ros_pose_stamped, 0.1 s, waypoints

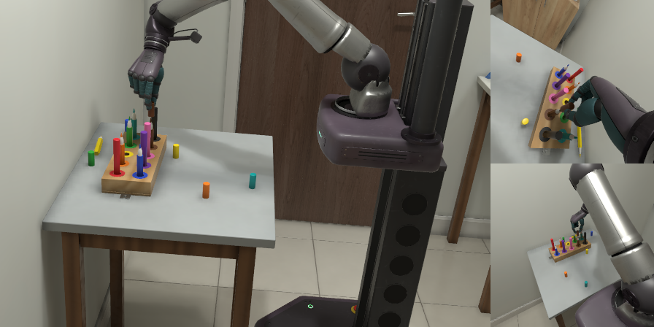R 587 -86 166, 0 0 -100, 26 97 0, 4, tips 16 34 124, 16 60 125, 7 45 63, -10 43 56, -22 41 51. Base. Camera 344 1515 790, -1 -90 -44, -100 -3 8
pose: {position: {x: 0.5867, y: -0.0857, z: 0.1664}, orientation: {x: 0.130, y: 0.991, z: -0.001, w: 0.000}}
gripper: {position: 0.0038}
thumb: {thumb_x: 0.0156, thumb_y: 0.0336, thumb_z: 0.1243}
index: {index_x: 0.0159, index_y: 0.0602, index_z: 0.1254}
middle: {middle_x: 0.0069, middle_y: 0.0445, middle_z: 0.0629}
ring: {ring_x: -0.0098, ring_y: 0.0428, ring_z: 0.0560}
little: {little_x: -0.0216, little_y: 0.0415, little_z: 0.0510}
base: {forward: 0.0000, left: 0.0000, turn_left: 0.000}

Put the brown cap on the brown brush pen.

pose: {position: {x: 0.5867, y: -0.0857, z: 0.1514}, orientation: {x: 0.130, y: 0.991, z: -0.005, w: -0.003}}
gripper: {position: 0.0000}
thumb: {thumb_x: 0.0169, thumb_y: 0.0433, thumb_z: 0.1214}
index: {index_x: 0.0173, index_y: 0.0509, index_z: 0.1224}
middle: {middle_x: 0.0068, middle_y: 0.0445, middle_z: 0.0628}
ring: {ring_x: -0.0099, ring_y: 0.0431, ring_z: 0.0558}
little: {little_x: -0.0209, little_y: 0.0407, little_z: 0.0515}
base: {forward: 0.0002, left: 0.0000, turn_left: 0.000}
